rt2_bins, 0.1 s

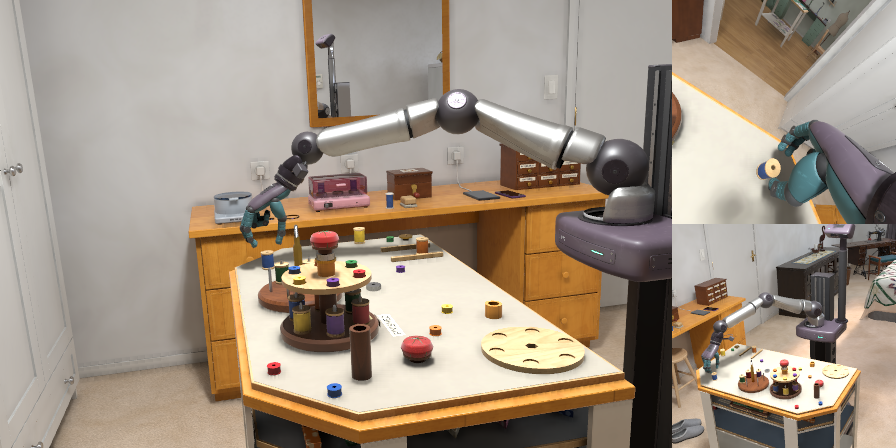R 757 -304 81, -1 0 -100, 100 -6 -1, 42, tips 15 19 124, 24 75 125, 7 75 125, -9 40 66, -22 39 60. Base. Camera 854 1082 432, -18 -96 -23, -98 20 -5

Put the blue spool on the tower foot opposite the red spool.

0 128 128 124 128 128 128 144 128 128 128 128 128 128 128 128 128 128 128 128 128 128 128 128 128 128
